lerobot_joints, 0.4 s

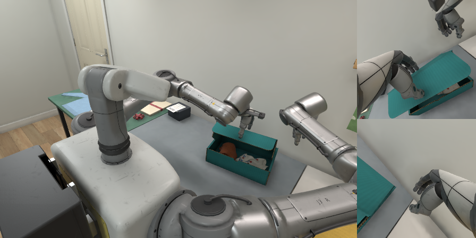R joints 78 56 -66 94 64 -69 42, 780 -225 196, 1 -11 -99, 97 25 -2, 39, tips 14 23 134, 25 79 135, 7 78 135, -11 79 131. L joints 94 32 -75 111 57 -99 106, 634 -49 226, 8 1 -100, -98 -17 -8, 61, tips 12 -12 134, 25 -89 135, 7 -90 135, -11 -90 132. Torso joints 640. Base. Camera -109 -346 724, 63 59 -51, 69 -73 1
{"right_j1.pos": 78.1, "right_j2.pos": 55.8, "right_j3.pos": -66.1, "right_j4.pos": 93.7, "right_j5.pos": 63.5, "right_j6.pos": -68.8, "right_j7.pos": 41.6, "right_grip.pos": 38, "right_thumb_x.pos": 14.0, "right_thumb_y.pos": 23.0, "right_thumb_z.pos": 134.1, "right_index_x.pos": 24.8, "right_index_y.pos": 78.8, "right_index_z.pos": 135.2, "right_middle_x.pos": 6.9, "right_middle_y.pos": 78.4, "right_middle_z.pos": 135.2, "right_ring_x.pos": -11.4, "right_ring_y.pos": 78.9, "right_ring_z.pos": 131.2, "left_j1.pos": 93.6, "left_j2.pos": 31.6, "left_j3.pos": -75.1, "left_j4.pos": 111.5, "left_j5.pos": 56.5, "left_j6.pos": -99.4, "left_j7.pos": 106.4, "left_grip.pos": 59, "left_thumb_x.pos": 12.3, "left_thumb_y.pos": -12.3, "left_thumb_z.pos": 134.0, "left_index_x.pos": 24.6, "left_index_y.pos": -89.3, "left_index_z.pos": 135.3, "left_middle_x.pos": 6.6, "left_middle_y.pos": -89.6, "left_middle_z.pos": 135.1, "left_ring_x.pos": -11.4, "left_ring_y.pos": -89.8, "left_ring_z.pos": 131.6, "t1.pos": 639.7, "forward.pos": 0.0, "left.pos": 0.0, "turn_left.pos": 0.0}

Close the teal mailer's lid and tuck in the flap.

{"right_j1.pos": 77.9, "right_j2.pos": 55.0, "right_j3.pos": -65.8, "right_j4.pos": 92.0, "right_j5.pos": 63.8, "right_j6.pos": -67.3, "right_j7.pos": 40.2, "right_grip.pos": 38, "right_thumb_x.pos": 14.2, "right_thumb_y.pos": 23.5, "right_thumb_z.pos": 134.1, "right_index_x.pos": 24.8, "right_index_y.pos": 78.3, "right_index_z.pos": 135.2, "right_middle_x.pos": 6.9, "right_middle_y.pos": 77.4, "right_middle_z.pos": 135.2, "right_ring_x.pos": -11.4, "right_ring_y.pos": 77.9, "right_ring_z.pos": 131.2, "left_j1.pos": 93.5, "left_j2.pos": 31.6, "left_j3.pos": -75.1, "left_j4.pos": 111.5, "left_j5.pos": 56.4, "left_j6.pos": -99.4, "left_j7.pos": 106.3, "left_grip.pos": 58, "left_thumb_x.pos": 12.1, "left_thumb_y.pos": -12.7, "left_thumb_z.pos": 134.0, "left_index_x.pos": 24.6, "left_index_y.pos": -88.9, "left_index_z.pos": 135.3, "left_middle_x.pos": 6.5, "left_middle_y.pos": -89.2, "left_middle_z.pos": 135.1, "left_ring_x.pos": -11.4, "left_ring_y.pos": -89.2, "left_ring_z.pos": 131.6, "t1.pos": 639.7, "forward.pos": 0.1, "left.pos": 0.0, "turn_left.pos": 0.0}
